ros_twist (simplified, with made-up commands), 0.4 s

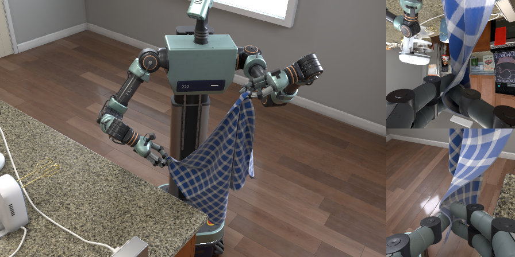R 496 -204 1041, 17 80 -58, 96 -27 -8, 0, tips 0 -8 147, 12 7 148, -12 8 148. L 625 43 1414, 6 -93 -37, 100 6 0, 0, tips 0 7 145, 12 -1 147, -12 -3 147. Camera 1742 -362 2061, -81 17 -56, 17 98 6

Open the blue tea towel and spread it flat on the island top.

right_twist: {linear: {x: -0.075, y: -0.076, z: -0.028}, angular: {x: -0.45, y: 0.23, z: -0.14}}
right_gripper: {position: 0.000}
right_thumb: {thumb_x: 0.000, thumb_y: 0.000, thumb_z: 0.000}
right_index: {index_x: 0.000, index_y: 0.000, index_z: 0.000}
right_middle: {middle_x: 0.000, middle_y: 0.000, middle_z: 0.000}
left_twist: {linear: {x: 0.050, y: 0.050, z: -0.186}, angular: {x: 0.03, y: 0.04, z: 0.00}}
left_gripper: {position: 0.000}
left_thumb: {thumb_x: 0.000, thumb_y: 0.000, thumb_z: 0.000}
left_index: {index_x: 0.000, index_y: 0.000, index_z: 0.000}
left_middle: {middle_x: 0.000, middle_y: 0.000, middle_z: 0.000}
